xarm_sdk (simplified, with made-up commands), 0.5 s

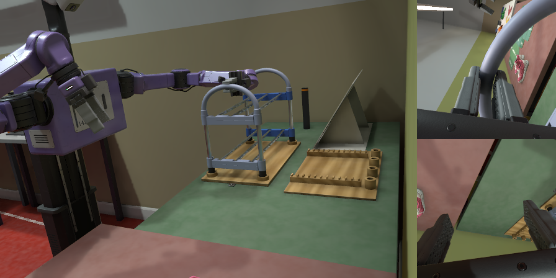R 419 -273 370, 32 22 -92, -56 83 0, 94. L 528 280 357, -1 -100 4, 0 -4 -100, 21. Base. Camera 1082 -940 543, -46 85 -27, 89 44 -12
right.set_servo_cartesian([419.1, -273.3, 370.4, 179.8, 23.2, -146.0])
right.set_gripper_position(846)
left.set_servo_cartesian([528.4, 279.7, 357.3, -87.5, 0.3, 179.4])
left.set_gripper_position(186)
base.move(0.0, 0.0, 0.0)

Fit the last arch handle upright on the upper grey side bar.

right.set_servo_cartesian([421.6, -272.7, 370.0, 179.7, 23.0, -146.0])
right.set_gripper_position(850)
left.set_servo_cartesian([527.8, 280.5, 357.2, -87.5, 0.3, 179.4])
left.set_gripper_position(376)
